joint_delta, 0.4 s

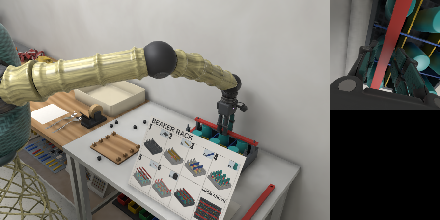R joints 106 33 36 62 -53 -60 -93, 934 -434 119, 0 0 -100, -97 -24 0, 38. Torso joints 775. Camera -37 -1252 926, 52 69 -50, 81 -59 2

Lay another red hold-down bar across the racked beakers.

R532503488527504493540490
